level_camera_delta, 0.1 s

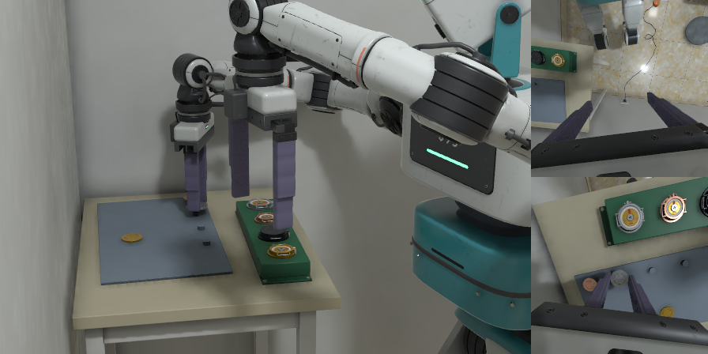R -140 579 1648, 0 100 0, -18 0 -98, 41. L -10 401 1130, 0 100 0, 42 0 -91, 128. Base. Camera 1414, 0 31 95, 100 1 0

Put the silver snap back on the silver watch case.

R516481497500500500497 L500500500 B500500500
